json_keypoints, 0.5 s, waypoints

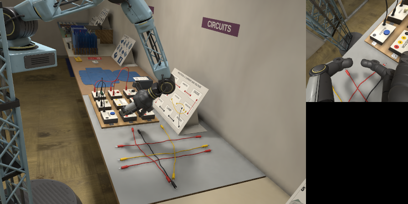R 382 -369 139, -36 62 -70, 93 23 -27, 20, tips 0 -23 158, 30 124 158, 0 20 160, -30 125 156. Base. Camera -431 -1201 712, 72 58 -39, 65 -75 8
{"arm": {"points": [425.1, -442.9, 223.4, 363.4, -373.8, 144.6, 400.8, -364.5, 133.6], "thumb": [0.0, -22.9, 157.7], "index": [30.3, 124.1, 157.6], "middle": [0.0, 20.5, 160.0], "ring": [-30.3, 125.0, 156.4]}, "base": [0.0, 0.0, 0.000]}

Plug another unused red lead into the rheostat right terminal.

{"arm": {"points": [423.2, -488.5, 182.5, 342.7, -439.2, 105.7, 370.9, -409.9, 105.7], "thumb": [0.0, -22.7, 157.5], "index": [30.3, 125.5, 156.9], "middle": [0.0, 20.7, 160.1], "ring": [-30.3, 124.9, 156.5]}}
